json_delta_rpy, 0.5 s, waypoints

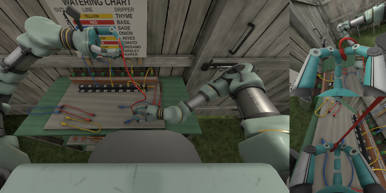R 373 54 111, 28 85 -44, 96 -28 7, 4, tips 0 -21 145, 5 2 147, -4 1 147. L 427 69 469, -2 -99 -15, -99 0 17, 8, tips 0 26 131, 5 2 131, -4 0 132. Base. Head 0 53. Camera 100 1 632, 60 0 -80, 0 -100 0

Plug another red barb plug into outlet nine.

{"right": {"position": {"x": 112.3, "y": -8.8, "z": 36.4}, "rotation": {"roll": 5.1, "pitch": -1.4, "yaw": -34.8}, "grip": 0.33, "thumb": {"thumb_x": 0.0, "thumb_y": 32.0, "thumb_z": -20.6}, "index": {"index_x": -41.0, "index_y": -22.5, "index_z": -47.4}, "middle": {"middle_x": 40.2, "middle_y": -22.6, "middle_z": -47.4}}, "left": {"position": {"x": 64.0, "y": 31.2, "z": -102.4}, "rotation": {"roll": -6.7, "pitch": 7.1, "yaw": 19.5}, "grip": 0.11, "thumb": {"thumb_x": 0.0, "thumb_y": -9.0, "thumb_z": -4.1}, "index": {"index_x": -18.0, "index_y": 5.9, "index_z": -16.8}, "middle": {"middle_x": 18.0, "middle_y": 8.0, "middle_z": -17.0}}, "base": {"forward": 0.0, "left": -0.2, "turn_left": 0.0}, "head": {"pan": 0.1, "tilt": 0.0}}
